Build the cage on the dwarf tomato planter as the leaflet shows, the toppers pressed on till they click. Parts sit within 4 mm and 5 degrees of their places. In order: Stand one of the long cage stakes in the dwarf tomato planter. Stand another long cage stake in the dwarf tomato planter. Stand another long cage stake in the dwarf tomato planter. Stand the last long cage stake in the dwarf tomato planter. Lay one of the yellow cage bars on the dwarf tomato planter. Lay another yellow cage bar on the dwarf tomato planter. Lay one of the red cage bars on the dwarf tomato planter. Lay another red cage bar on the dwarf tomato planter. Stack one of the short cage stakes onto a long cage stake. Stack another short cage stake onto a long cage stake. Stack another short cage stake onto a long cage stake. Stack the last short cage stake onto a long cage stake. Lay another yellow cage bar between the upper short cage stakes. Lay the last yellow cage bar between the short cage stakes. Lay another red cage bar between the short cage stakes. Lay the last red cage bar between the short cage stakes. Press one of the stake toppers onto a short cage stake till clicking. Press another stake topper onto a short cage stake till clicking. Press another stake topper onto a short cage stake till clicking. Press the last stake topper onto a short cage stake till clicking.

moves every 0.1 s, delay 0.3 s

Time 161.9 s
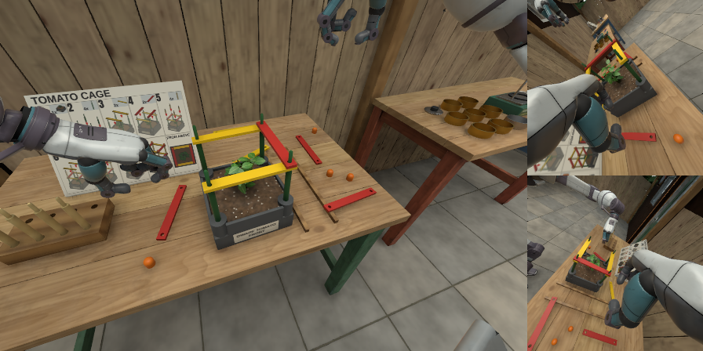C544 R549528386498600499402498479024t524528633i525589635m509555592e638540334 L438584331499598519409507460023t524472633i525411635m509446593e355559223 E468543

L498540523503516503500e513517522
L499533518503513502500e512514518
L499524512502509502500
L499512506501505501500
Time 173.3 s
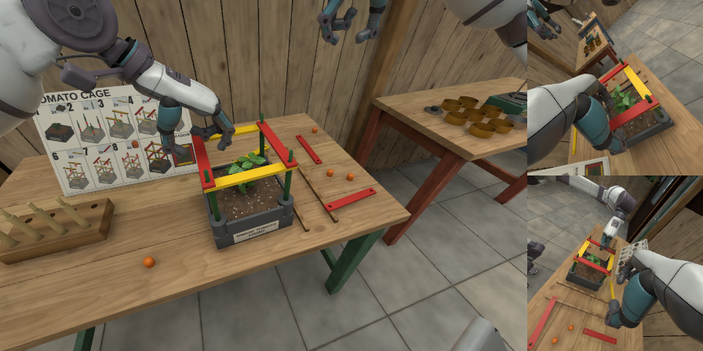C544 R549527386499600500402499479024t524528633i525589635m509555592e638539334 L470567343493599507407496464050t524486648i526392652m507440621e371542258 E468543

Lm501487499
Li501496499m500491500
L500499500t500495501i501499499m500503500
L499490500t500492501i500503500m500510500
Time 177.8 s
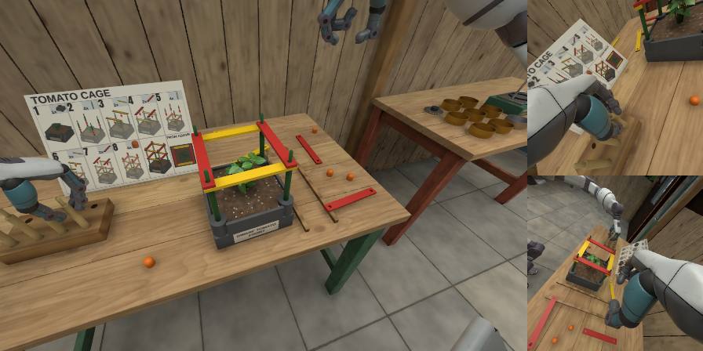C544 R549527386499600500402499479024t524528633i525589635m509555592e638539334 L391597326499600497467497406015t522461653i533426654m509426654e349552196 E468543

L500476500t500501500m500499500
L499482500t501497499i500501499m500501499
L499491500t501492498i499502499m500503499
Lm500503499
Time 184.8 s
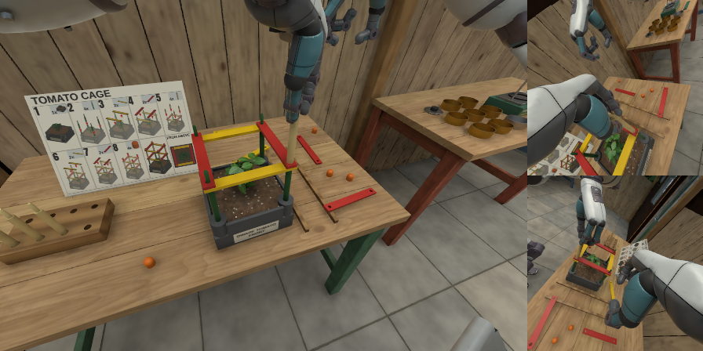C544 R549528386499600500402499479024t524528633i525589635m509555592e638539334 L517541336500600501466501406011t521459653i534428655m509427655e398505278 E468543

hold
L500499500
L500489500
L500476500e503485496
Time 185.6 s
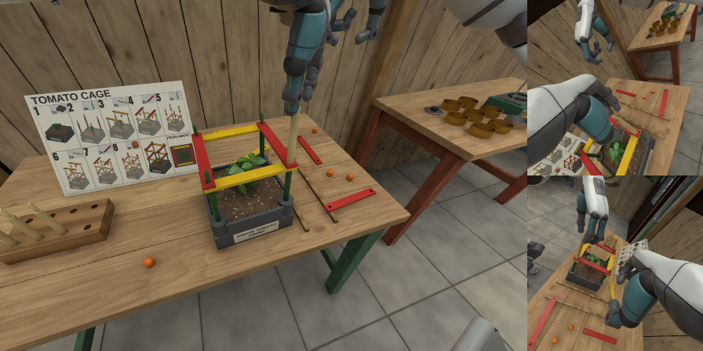C544 R549528386499600500402499479024t524528633i525589635m509555592e638539334 L516534336500600501466501406036t521470653i534414655m509413655e398502277 E468543

L444506495499498500500e461516471
L442510495499498500500e461519469
L444510494499498500500e464519468
L447511494499498500500e466520467
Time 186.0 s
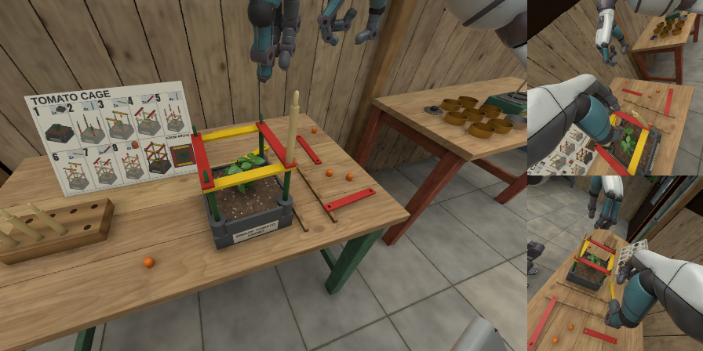C544 R549528386499600500402499479024t524528633i525589635m509555592e638539334 L503524335500600501467501406036t521470653i534414655m509413655e392498270 E468543

L447512494499497500500e469519466
L446515495e470520464
L445517495499498501500
L446518495499498501500
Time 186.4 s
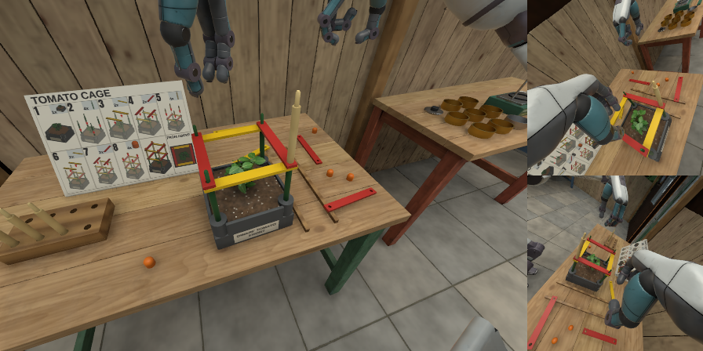C544 R549527386499600500402499479024t524528633i525589635m509555592e638539334 L479528332501600500470501405036t521470653i534414655m509413655e376506256 E468543

L447519495499498501500
L448519495499498500500
L448520494499498500500e482518462
L448521494499498501500
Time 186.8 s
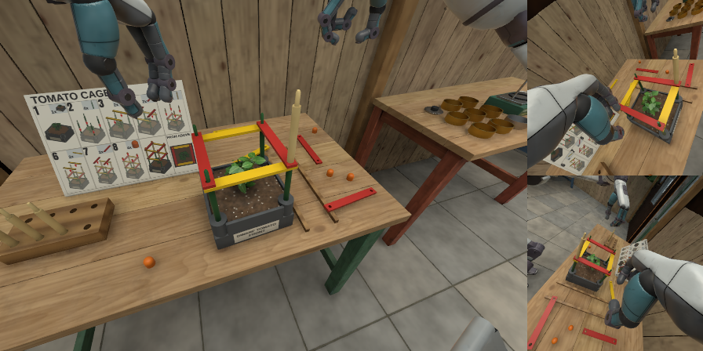C544 R549527386499600500402499479024t524528633i525589635m509555592e638539334 L456535330500600500473500404036t521470653i534414655m509413655e364516240 E468543

L449522495500497501500
L449524495
L450525495499498500500e490519466
L451526495499498500500e492516467
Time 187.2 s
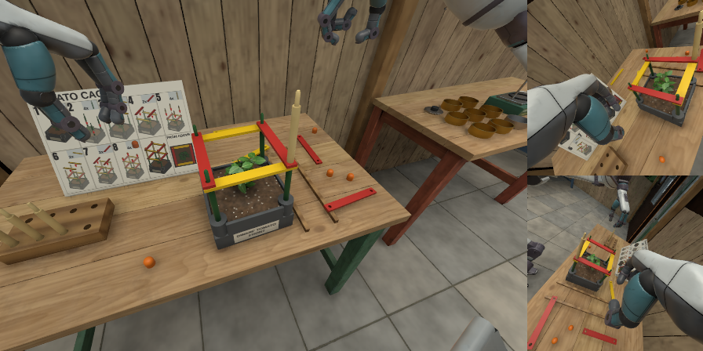C544 R549527386499600500402499479024t524528633i525589635m509555592e638539334 L436543328500600499476499403036t521470653i534414655m509413655e355525224 E468543

L451527495e494514469
L451528495500498501500e495514470
L451527494500497501500e496515471
L451527495e497514473
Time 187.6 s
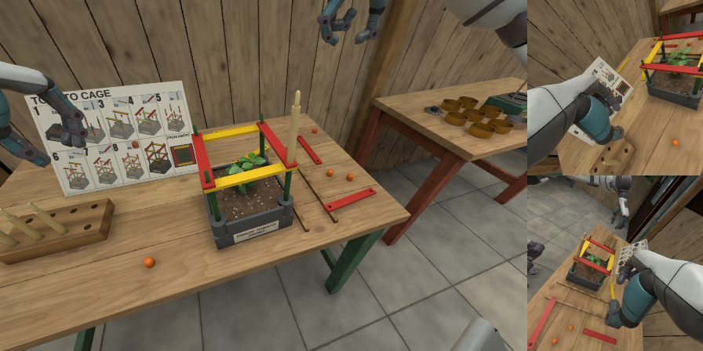C544 R549528386499600500402499479024t524528633i525589635m509555592e638539334 L412555326500600498479498402036t521470653i534414655m509413655e351534209 E468543

L453529495499498500500e498513476
L457532496e499512480
L470531497
L485528498500499501500
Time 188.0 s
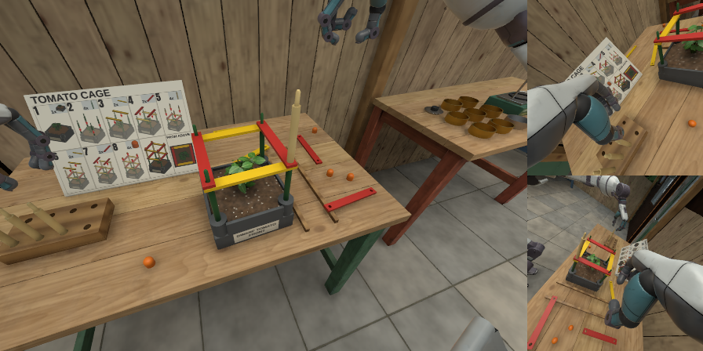C544 R549527386499600500402499479024t524528633i525589635m509555592e638539334 L393565324500600498482498402036t521470653i534414655m509413655e349539197 E468543

L495518499
hold
hold
hold
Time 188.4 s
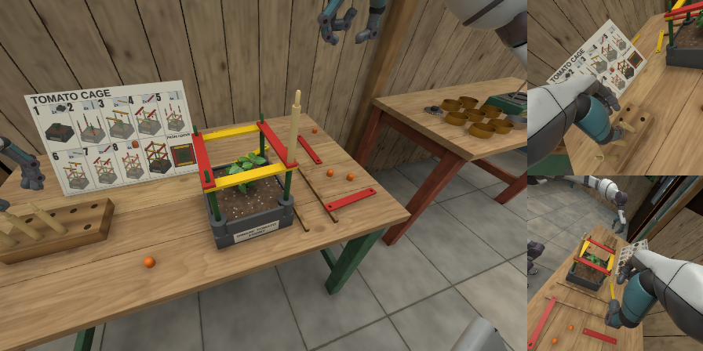C544 R549527386499600500402499479024t524528633i525589635m509555592e638539334 L379580322500600497484497401036t521470653i534414655m509413655e349545191 E468543

hold
L500510500
L500521500
L500530500
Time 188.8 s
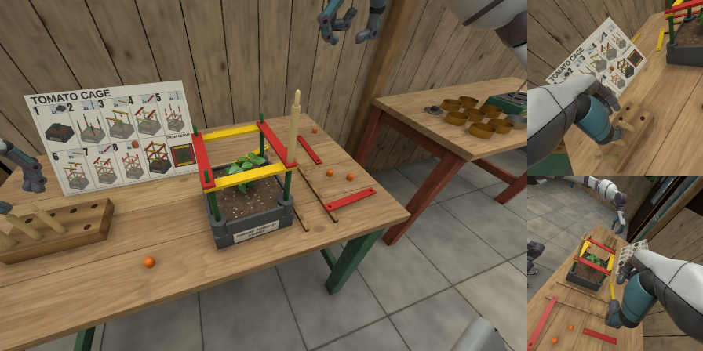C544 R549527386499600500402499479024t524528633i525589635m509555592e638539334 L379580322500600497484497401036t521470653i534414655m509413655e349545190 E468543

L500532501t500497500i500503500m500502500e501509498
L500527500t500493500i500506500m500505500e501507499
L500519500i500506500m500505500e500504497
L500510500t500495500i500506500m500505500
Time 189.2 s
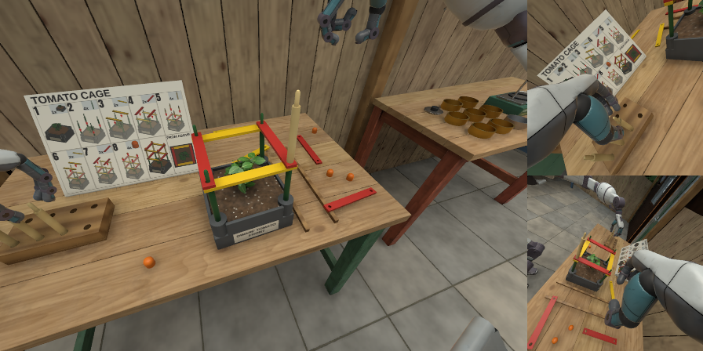C544 R549528386499600500402499479024t524528633i525589635m509555592e638539334 L379590322500600497484497401036t521470653i534414655m509413655e349548189 E468543

L500503500t500496500i500506500m500505500
Lt500496500i500506500m500505500
Lt500496500i500506500m500505500
Lt500495500i500506500m500505500
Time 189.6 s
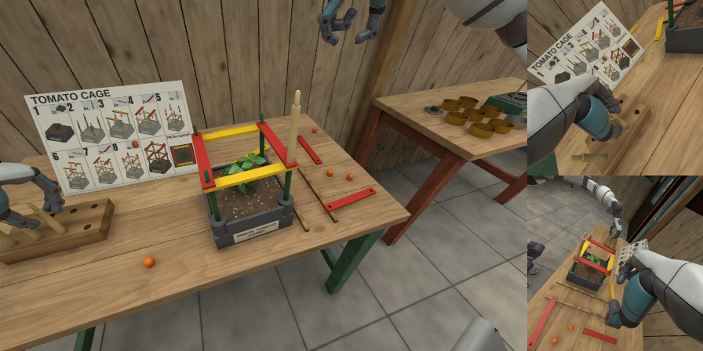C544 R549528386499600500402499479024t524528633i525589635m509555592e638539334 L379596323500600497484497401024t521464653i534421655m509419655e349550189 E468543

Lt500495500i500506500m500505500
Lt500495500i500507500m500505500
L500499500t500499500i500504500m500505500
L500494500i500501499m500505500
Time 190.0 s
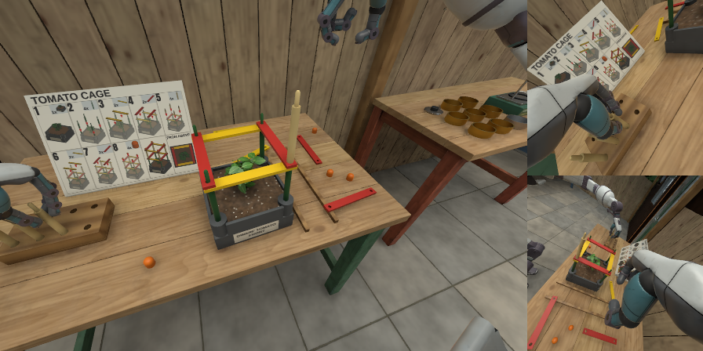C544 R549528386499600500402499479024t524528633i525589635m509555592e638539334 L379597323500600497484497401010t521458653i534429655m509426655e349550189 E468543

L500488500t501496499i499504499m500501499
L500480500t501491497i499505498m500501498
L500475500t501490497
L500476501m500502499
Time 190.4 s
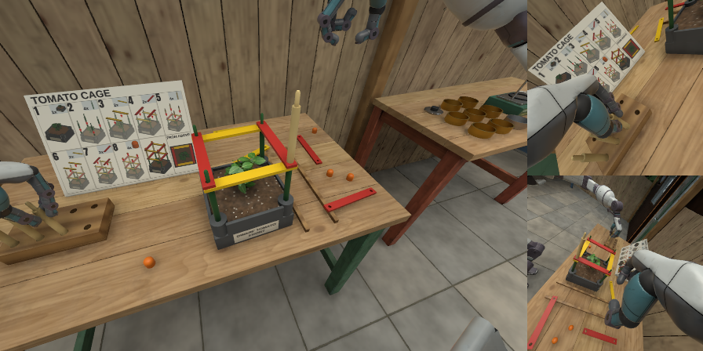C544 R549528386499600500402499479024t524528633i525589635m509555592e638539334 L379595323500600497484497401006t521458654i534432655m509431655e349550189 E468543

L500483500m500503499
L500491500
Li499505498m500504498
hold
